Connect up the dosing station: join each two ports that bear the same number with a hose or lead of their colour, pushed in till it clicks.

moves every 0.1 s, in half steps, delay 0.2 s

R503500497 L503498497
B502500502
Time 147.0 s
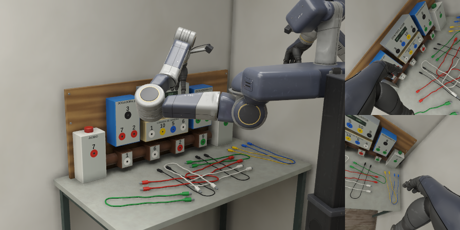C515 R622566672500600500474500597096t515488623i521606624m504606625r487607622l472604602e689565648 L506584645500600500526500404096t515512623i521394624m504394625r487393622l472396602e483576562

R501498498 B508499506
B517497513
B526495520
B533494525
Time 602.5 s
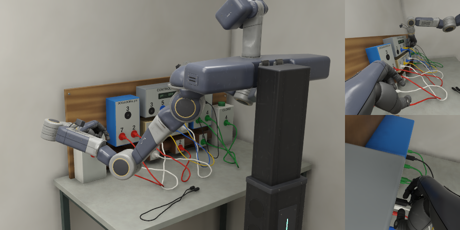C515 R516628754458588521583527548013t516527606i517567607m507543571r490541561l478540556e582596696 L435634637562573527477550416012t515473624i515434625m507456574r490460566l479461559e462633578

R553454438m500500502r500500502l500500502e552504510
R569452419e562510508
R571454414e570488510
R558464429e568456513
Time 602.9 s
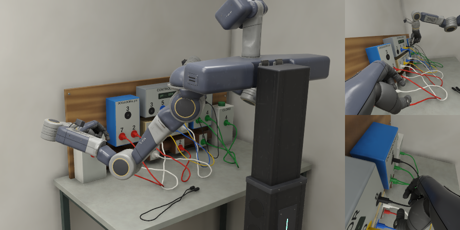C515 R526619742458588522583527549013t517527606i517567607m506543574r490540566l479539559e593598698 L435634637562573527477550416012t515473624i515434625m507456574r490460566l479461559e462633578

R540478450e552450510
R521492476e527468505
R506498492
hold
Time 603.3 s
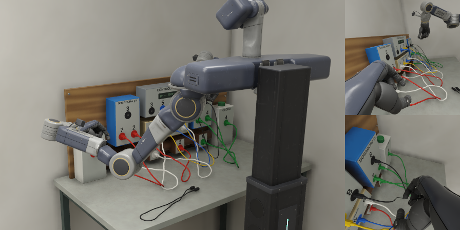C515 R535613731458588522583527549013t517527606i517567607m506543574r490540566l478539560e605590700 L435634637562574527477550416012t515473624i515434625m507456574r490460566l479461559e462633578

hold
Li500499500
Lt499505501i499493501
Lt499517502i499480502
Lt500530501i500468500
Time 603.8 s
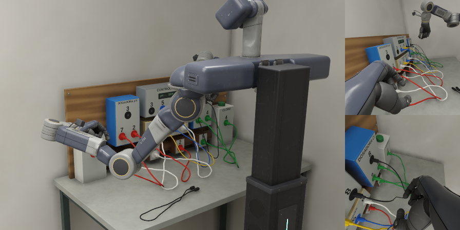C515 R535614731458588521583527548013t517527606i517567607m506543574r490540566l478539560e605589700 L435634637562574527477550416013t515473624i515434625m507456574r490460566l479461559e462633578

Lt501533498i501469497
Lt501524497
Li500491498
hold
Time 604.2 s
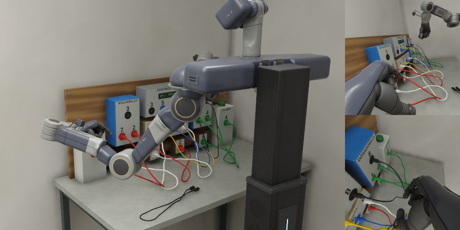C515 R535614731458588521583527548013t517527606i517567607m506543574r490540566l478539560e605589700 L435634637562574527477550416062t515505625i515400625m507456574r490460566l479461559e462633578

hold
R510500498503494500500 L518498500495496503500t500496501i500504501e509510489
R518504497506486500500e533494499 L537498500488492508500t500487501i500511501e521522476
R532506496508474497500e555496494 L565496501479486516500t500484500i500512501e534532460
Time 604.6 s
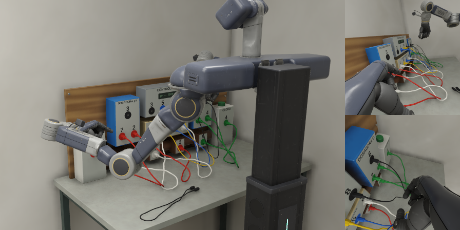C515 R535614731458588521583527549013t517527606i517567607m506543574r490540566l478539560e606590700 L435634637562574527477549416071t515512623i515396624m507456574r490460566l479461559e463634577

R542508497511464496500e573506489 L588496504472482521500t500487496i500509499e540534453
R552510497515454497500e593518477 L611496508465480523500t500490491i500509490e546534465
R557514498517448499500e608524463 L624496509459478526500t500488484i500511484e538526480
R558514497517446501500e614530447 L626496510457478526500t500490486i501511484e516510485
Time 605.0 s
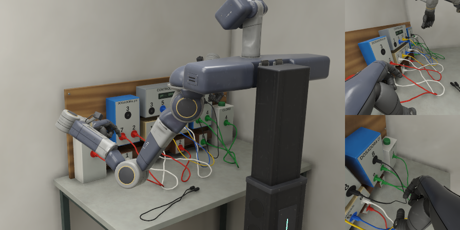C515 R542615730456588518570521568013t517527606i517567607m506543574r490540566l478539560e622591697 L450634638549585518482530406046t516495622i515410625m507456574r490460566l479461559e472641568

R558514497519446503500e614536432 L626496510455480525500t501489491i502510491e478484486
R556514496517446504500e608542416 L624498509455482522500t501490497i502510497e436454498
R554514496518446507500e597546404 L624500509453482521500t501495499i501507499e403424527
R554514496516444509500e583544397 L621504509453484518500i500505500e392396568
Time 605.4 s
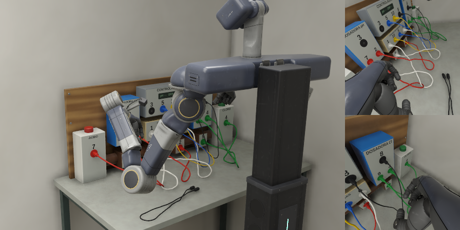C515 R554619730449586510537511592013t517527606i517567607m506543574r490540566l478539560e646598683 L477634640530595494495495400025t516481607i516425608m507456574r490460566l479461559e468638566

R555514497515444510500e567540397 L618508509457484513500i500504500e409380606
R557514498514446512500e550534408 L603522512468478507500t500499500e445402601
R557514501515446513500 L586538513483472501500t500497500e483446575
R555512500514446515500 L566558512501464496500t500496500e512506526
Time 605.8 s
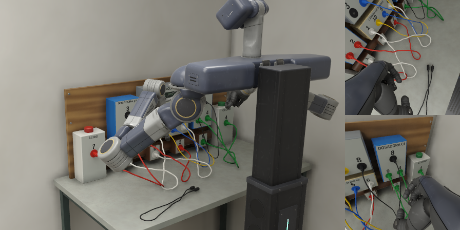C515 R566622729442581497496501600013t517527606i517567607m506543574r490540566l478539560e661607661 L502635641520592466510464407018t517478606i517432608m507456574r490460566l479461559e449616584

R552512497511446515500 L549574513516456493500t500497499i501504498r500500499e528552482
R551512496511444515500 L541584514526450494500t500498500i500500499r500499500e536572457
R548512496510442516500 L540592515532448496500t500495498i501506498m500500499r500500499l500500499e546574450
R547512498507444516500 L541594517535450499500t500499500i499498501m499500500r500500501l501500500e552572452
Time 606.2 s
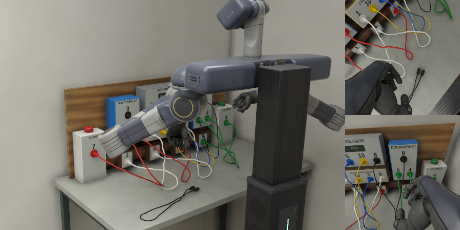C515 R578625729438575480458490590013t517527606i517567607m506543574r490540566l478539560e661614653 L516650645531592476535466413013t517474606i518435607m507457574r490460566l479461559e454623584

R544512498505448515500 L542594515536450501500e557566464
R534508497502460513500 L541588514533454505500t500502501m500500501l500500501e561558481
R523504498501474508500 L538580514530458508500e563550494
R511502496500486503500 L529560509523468507500r500500499
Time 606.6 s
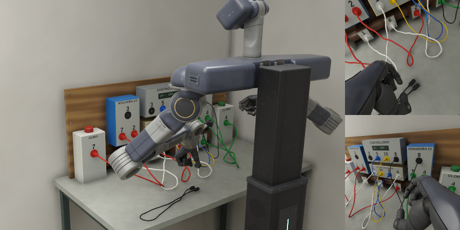C515 R588628728441569459429479567013t517527606i517567607m506543574r490540566l478539560e657615661 L525670650534593512565486426012t517472606i517434607m506457574r490460567l479461559e466637577

L519540506516480506500
L509520502510490503500
L501506498504496501500
hold
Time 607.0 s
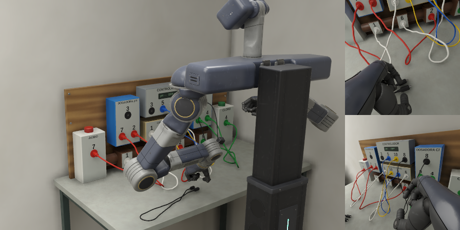C515 R590628727443568453424477560013t517527606i517567607m506543574r490540566l478539560e656614663 L531682653525592532579499439013t517473606i517433608m506457574r490460566l478461560e475643577

hold
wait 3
L497500497
R498498496
L497500497
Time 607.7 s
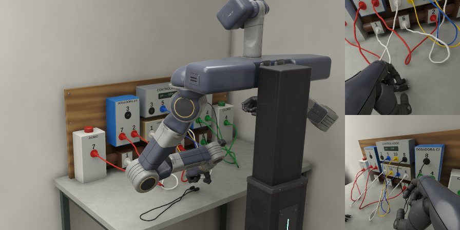C515 R590628728443568453424477560013t517527606i517567607m506543574r490540566l478539560e656614663 L531682653524591533580500440013t517473606i517433608m506457574r490460566l478461560e475643577

hold
hold
L500508506499500502500
L501518517495502503500
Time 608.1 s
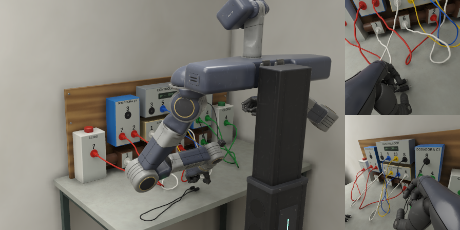C515 R590628727443568454424477560013t517527606i517567607m506543574r490540566l478539560e656614663 L531682653524591533580500440013t517473606i517433608m506457574r490460566l478461560e474643577

R500498497 L504530527493504505500
L504538529493504505500
L503536521496502505500
L501532508
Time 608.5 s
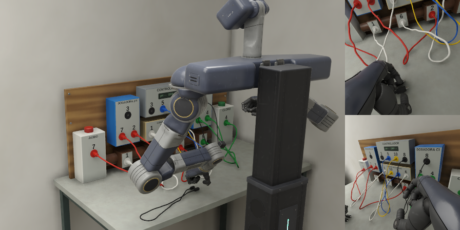C515 R590628727443568454424477560013t517527606i517567607m506543574r490540566l478539560e656614663 L531688657522593529579500439013t517473606i517433608m506457574r490460566l478461560e480645578

L499526502500500500500
L500520497
L502510491500506500500
L506508487500512500500r500500501
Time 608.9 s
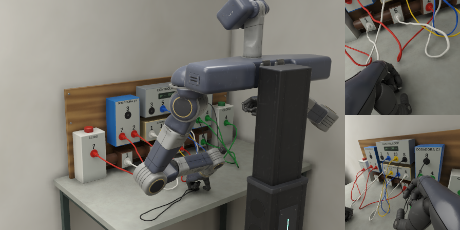C515 R590628727443568454424477560013t517527606i517567607m506543574r490540566l478539560e656614663 L531694660521594527579500438013t517473606i517434607m506457574r490460566l478461560e481646578

L509508484498518499500i500500501
L512508476498524499500
L512508471498530499500r499499500
L506502474498532499500
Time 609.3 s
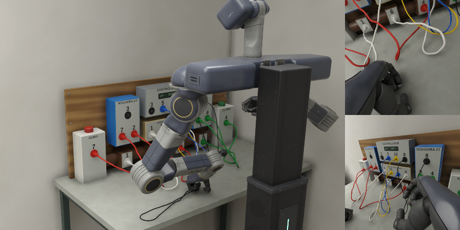C515 R590628727443568453424477560013t517527606i517567607m506543574r490540566l478539560e656614663 L533695658523594525572501430013t517473606i517432608m506457574r490460566l478461560e476643579

L504498474497532497500i500501500
L501494477498532499500
L497480485501526496500
L489466491504520493500
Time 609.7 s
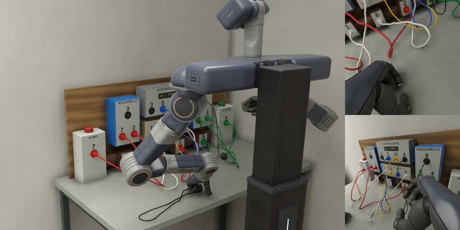C515 R590628727443568453424477560013t517527606i517567607m506543574r490540566l478539560e656614663 L534695652529594518553500415013t517473606i517433608m506457574r490459566l478461560e465636581

L478462489507518485500r501500500
L467462483510516479500
L469468478508512478500e449440459
L476476482506508484500e465454467
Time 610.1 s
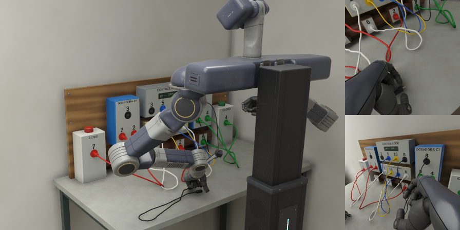C515 R590628727443568453424477560013t517527606i517567607m506543574r490540566l478539560e656614663 L532688650539591517540500408013t517473606i517434608m506457574r490459566l478461560e454625576

L488488490502504491500e483476483
L498496496501502496500e494492495
hold
L498500499
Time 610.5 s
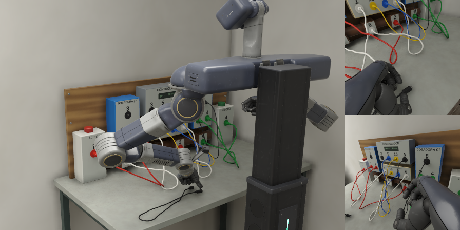C515 R590628727443568454424477560013t517527606i517567607m506543574r490540566l478539560e656614663 L528684647548586518535500406013t517473606i517434608m506457574r491459566l478461560e449619572

hold
hold
L500504500499494504500
L502510501498484509500
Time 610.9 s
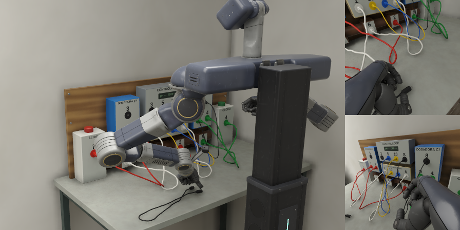C515 R590628727443568453424477560013t517527606i517567607m506543574r490540566l478539560e656614663 L528684648549586518535500406013t517473606i517434608m506457574r491459566l478461560e449619572

L506518505495470512500
L506526508491458516500
L508532506490462515500
L505536504494474510500t500499500i500501500
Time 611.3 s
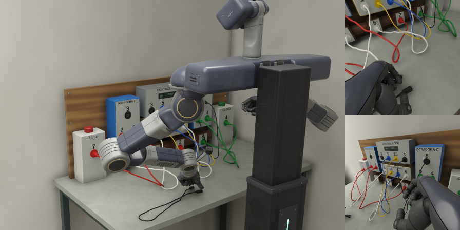C515 R590628727443568454424477560013t517527606i517567607m506543574r490540566l478539560e656614663 L528687649539589522549500413013t517473606i517434608m506457574r491459566l478461560e458630572

L502534501498486506500t500495500i500505500
L498524499
L498514499i501505500
Li501505500
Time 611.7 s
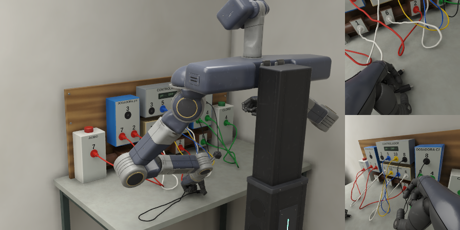C515 R590628727443568454424477560013t517527606i517567607m506543574r490540566l478539560e656614663 L529694650529593524564500423009t517470606i518436608m506457574r491459566l478461560e466637573

L500502497t501499500i501505500
Lt500498501i500505500
Lt500501500i500501499
Lt501489494i502511493m500500498r500500498l501500498
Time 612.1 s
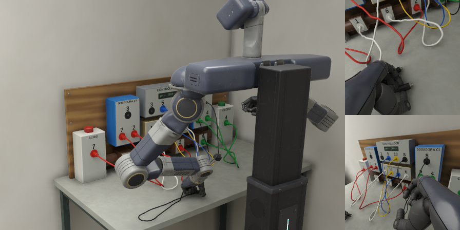C515 R590628727443568454424477560013t517527606i517567607m506543574r490540566l478539560e656614663 L528695650529593524564500423003t518468606i519442608m506457574r491459566l478461560e466637573

Lt503477486i505522484m500500497r499500497l501500497
Lt503474484i505523483m500500497
Lt502480488i504519487m500500497r500500497l501500497
L500492497t502484492i503516491m500500497r500500497
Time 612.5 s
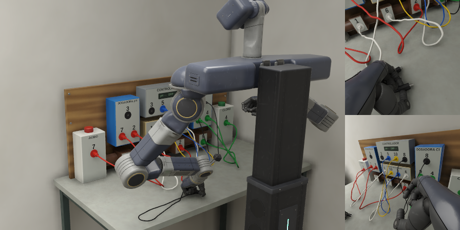C515 R590628727443568453424477560013t517527606i517567607m506543574r490540566l478539560e656614663 L528696650529593524563500423000t518465605i519444607m506457572r490459564l479461558e466638573

L498484499t502488494i503513493m500500497l501500497
L498464499m500500497r500500497
L498442499i503514491m500500497l500500498e490490505
L490424502498494496500e492492503
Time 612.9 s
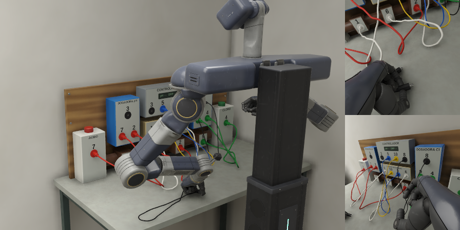C515 R590628727443568453424477560013t517527606i517567607m506543574r490540566l478539560e656614663 L528693650529593524564500423000t517465606i518444608m507456568r490460561l479461555e466637573

L479408506495488493500m500500497r500499497l500499498
L461400512491478489500
L443398517489468485500t502485492i503515490m500499498
L432400521487462481500t502483490i503518488r499499499l500499499e521514518
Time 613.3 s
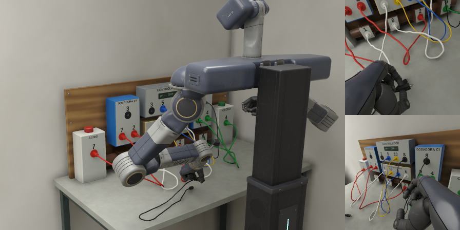C515 R590628727443568453424477560013t517527606i517567607m506543574r490540566l478539560e656614663 L525675652531592524568496427000t518465606i519444608m507456565r490459558l479460552e465637573

L428402523487458478500t503480487i505520485m500499499e497492550
L427406527490456478500t503476484i505523482r500499499e470466569
L426412531493452478500t504474481i506525479r500499499l500499500e470462569
L426424537496448480500t505473480i507526478e485468564
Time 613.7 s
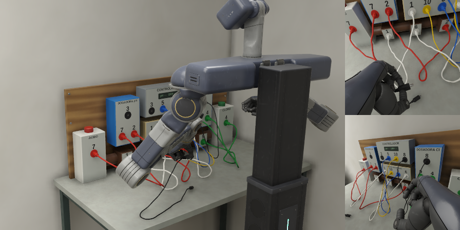C515 R590628727443568454424477560013t517527606i517567607m506543574r490540566l478539560e656614663 L511654657537589525585478451000t517465605i519444607m507455563r490458557l479459551e465635581

L427438543496446483500t505473481e493470560
L427452548496444483500e483458557
L427460551497442485500t504474481e467440551
L426462553500440487500e461426543
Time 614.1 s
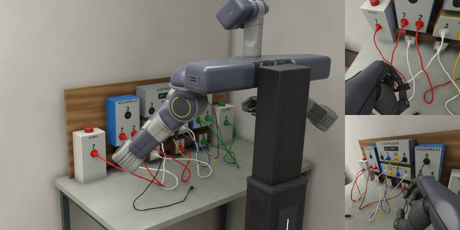C515 R590628727443568454424477560013t517527606i517567607m506543574r490540566l478539560e656614663 L495639666538585536592464488000t518464605i519444607m507455563r490458556l478458551e462628594

L426462553502440489500e463420537
L429464552503442487500e474430536
L430468551505444485500e493452536
L435474552505454488500e506468536
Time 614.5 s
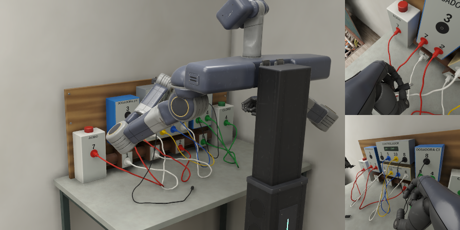C515 R590628727443568454424477560013t517527606i517567607m506543574r490540566l478539560e656614663 L479630679527582550584455528000t517464605i519444607m507455563r490458556l478458551e454612603

L439486553504466493500e508474533
L447498550503478497500e508478528
L457508545503490500500e507484522
L467510535e507488516
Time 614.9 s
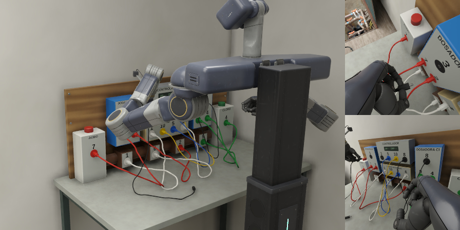C515 R590628727443568454424477560013t517527606i517567607m506543574r490540566l478539560e656614663 L464626691516579559568447552000t517464605i519444607m507455563r490458556l478458551e456605610

L476508522
L488504511t504475483i506525479r500499499
L496502502t503479486i505522483m500499498l500499499
Lt503483490i504519487r500499498l500499498
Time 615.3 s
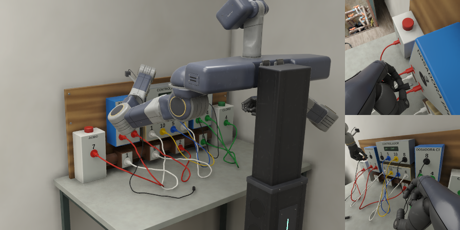C515 R590628727443568454424477560013t517527606i517567607m506543574r490540566l478539560e656614663 L458628699515579560566447553000t517464605i519444607m507455563r490457556l478458551e457603613

Lt502487493i503516490m500499498
Lt502489494i503514491
Lm500500501r500500501l500500501
hold
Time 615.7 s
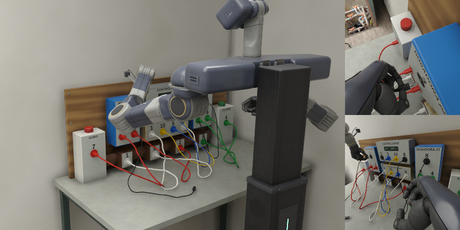C515 R590628727443568454424477560013t517527606i517567607m506543574r490540566l478539560e656614663 L458628699515579560567447553001t517465606i519444608m507454561r490457554l478457549e457604613

hold
L501498496
hold
hold
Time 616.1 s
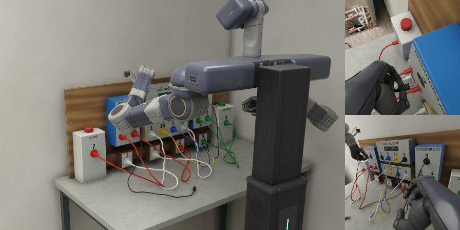C515 R590628727443568453424477560013t517527606i517567607m506543574r490540566l478539560e656614663 L458628699515579560567447553001t517465606i519444608m507454562r490457555l478457550e457604613

hold
L496500502498492499500
L493500505497486497500
L492498506497484497500
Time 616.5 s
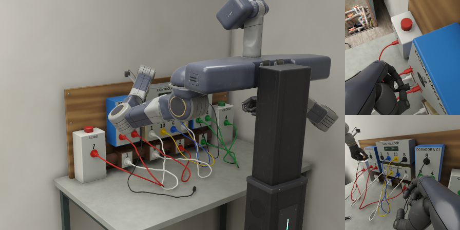C515 R590628727443568454424477560013t517527606i517567607m506543574r490540566l478539560e656614663 L458629699514579560565447554001t517465606i519444608m507454562r490457555l478457550e457603613

L491496508497486497500
L492498506
L495500503
L495498503500498500500
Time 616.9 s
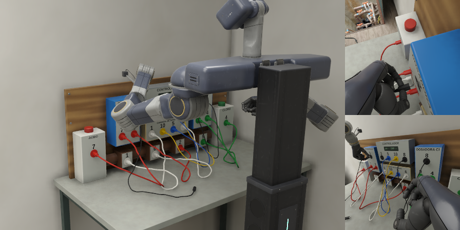C515 R590628727443568453424477560013t517527606i517567607m506543574r490540566l478539560e656614663 L456628702510580559559448561001t517465606i519444608m507454562r490457555l478457550e459601617

L495498503
L496498502
L496498502
L495498503
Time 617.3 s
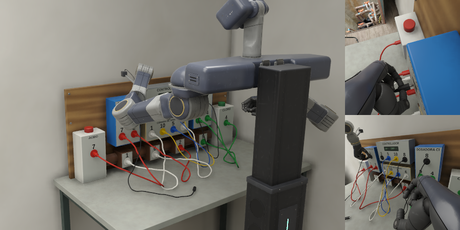C515 R590628727443568454424477560013t517527606i517567607m506543574r490540566l478539560e656614663 L455629703509580559558448562001t517465606i519444608m507454562r490457555l478457550e460600618

L495498503
L495498503t502486493i503515490m500501501l501501500
L493500505t503483491i504518487
Lt504480489i505520485
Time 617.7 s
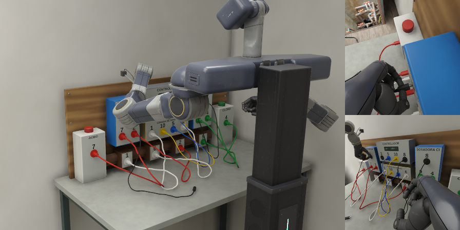C515 R590628727443568454424477560013t517527606i517567607m506543574r490540566l478539560e656614663 L454628703509580559558448562001t517465605i519444608m507454562r490457555l478458550e460600618

Lt504478486i505522482
Lt505475484i506524480
Lt506473481i507526477
Lt506473482i507526478
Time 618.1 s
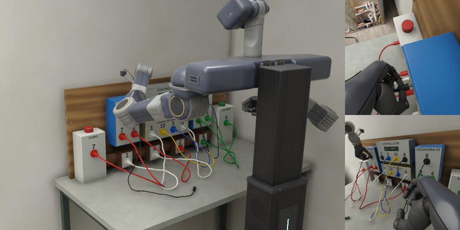C515 R590628727443568454424477560013t517527606i517567607m506543574r490540566l478539560e656614663 L454628704509580559558448562000t516465605i519444607m507455563r490457555l478458550e460600619

L493498505501500498500
L491498508500498497500t506474482
L490496512498496499500
L488496514500496500500
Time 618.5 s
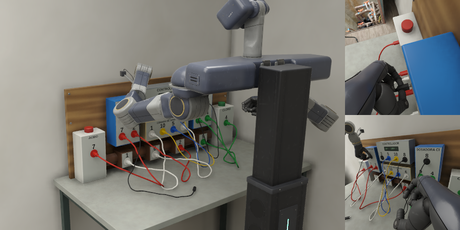C515 R590628727443568454424477560013t517527606i517567607m506543574r490540566l478539560e656614663 L454628704510580559557447563000t516464605i519444607m507455563r490457555l478458550e461599619

L487496515500496500500
L486496517500496500500t506475481i506526479
L486496517
hold
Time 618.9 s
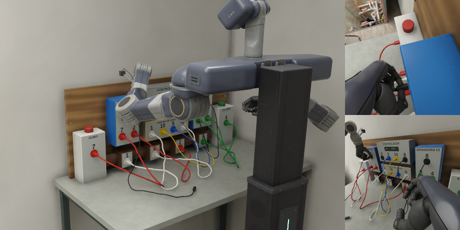C515 R590628727443568454424477560013t517527606i517567607m506543574r490540566l478539560e656614663 L453628705508581558555448566000t514463604i519442607m507455563r490457555l478458550e462597621

hold
hold
L495496503t507481489i505522486
L497496500t502493496i501509496
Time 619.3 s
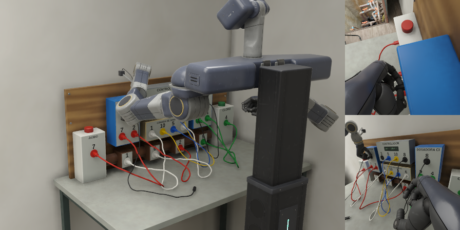C515 R590628727443568454424477560013t517527606i517567607m506543574r490540566l478539560e656614663 L453628706508581558554448566000t513462603i519442607m507455563r490457555l478458550e462597622

L500496497t500501500i500500501
L501498496t500502500i500499500
L502498494t500503500i500498499
Lt500504501i500497499
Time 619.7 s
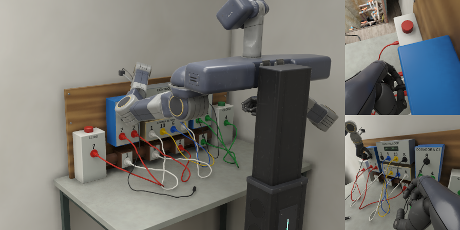C515 R590628728443568454424477560013t517527606i517567607m506543574r490540566l478539560e656614663 L453628706508581558555448565001t513464604i518440608m507455563r490457555l478458550e462598621

Lt502509501i499493499m500501505r500502504l500501504
Lt503507502i499493500m500502507l500501503
L505490488i499497500m500502508r500502507l501502506
L510482479t502501501i500500501m500500506r500500504l500501502e491494495
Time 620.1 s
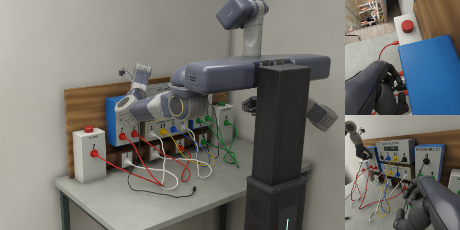C515 R590628727443568454424477560013t517527606i517567607m506543574r490540566l478539560e656614663 L453628705508581558555448565012t515472605i517433607m507456567r490458559l478459553e462598621

L521470466m500499504r500500502l500500502e486496488
L533462455t501500500r500500502l500500502
L533468455t501500500
L527478462m500500501r500500502
